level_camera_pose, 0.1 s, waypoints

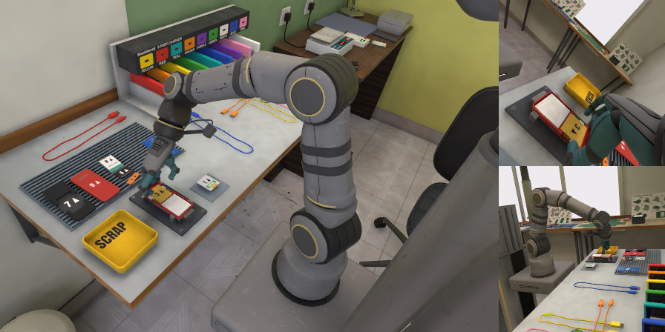R -135 543 504, 7 100 -4, -56 0 -83, 32, tips 13 9 91, 13 70 91, 6 37 62. Base. Camera 586, 7 67 74, 99 -11 0
R466636376507600496444500417032t500500500i500500500m500500500 B500500500

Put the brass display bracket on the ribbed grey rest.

R467641374507600495444500417032i500500501
